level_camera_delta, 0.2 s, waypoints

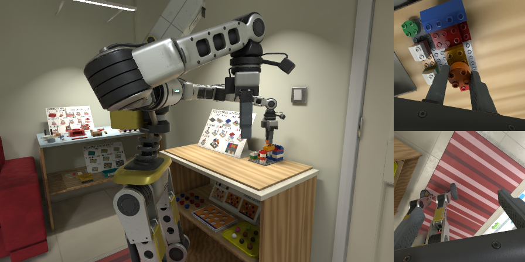R 107 91 523, 0 100 0, -15 0 -99, 110. L 402 301 1283, 0 100 0, 10 0 -100, 30. Base. Camera 442, 0 18 98, 100 2 0

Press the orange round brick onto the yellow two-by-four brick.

R500500500 L500504500500500500470 B500500500
